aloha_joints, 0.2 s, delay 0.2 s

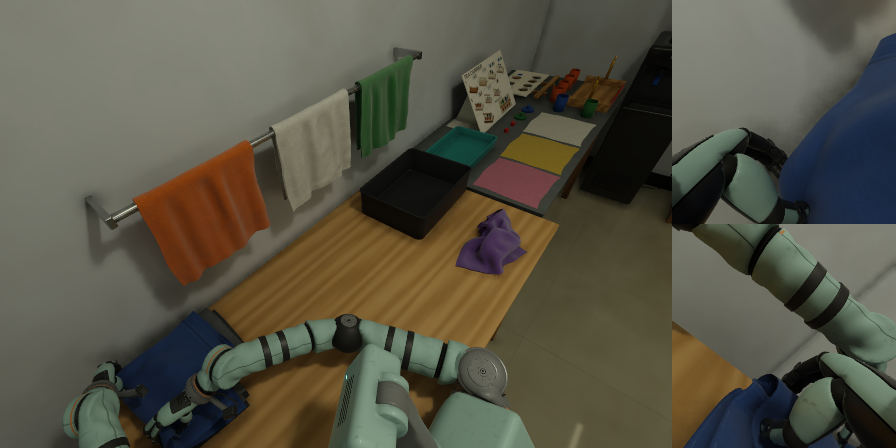R joints 125 14 -61 52 100 -45 6, 678 264 838, 16 42 -89, 33 83 45, 31, tips 13 20 103, 18 63 105, 4 65 105. L joints 122 56 -72 39 108 -53 10, 891 277 836, 30 -7 -95, -93 23 -30, 35, tips 11 -15 104, 18 -62 105, 3 -62 105. Torso joints 3. Base. Camera 193 165 1644, 50 -53 -68, -78 -62 -9
[2.128, 0.970, -1.261, 0.679, 1.880, -0.929, 0.181, 0.43, 0.011, -0.015, 0.104, 0.018, -0.062, 0.105, 0.003, -0.062, 0.105, 2.186, 0.244, -1.065, 0.909, 1.743, -0.781, 0.099, 0.39, 0.013, 0.020, 0.103, 0.018, 0.063, 0.105, 0.004, 0.065, 0.105, 0.003, 0.000, 0.000, 0.000]

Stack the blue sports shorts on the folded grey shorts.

[2.132, 0.979, -1.262, 0.694, 1.876, -0.934, 0.193, 0.19, 0.013, -0.030, 0.102, 0.017, -0.055, 0.104, 0.003, -0.059, 0.104, 2.191, 0.235, -1.064, 0.899, 1.743, -0.782, 0.099, 0.17, 0.014, 0.032, 0.102, 0.017, 0.056, 0.104, 0.004, 0.061, 0.105, 0.003, 0.000, 0.000, 0.000]
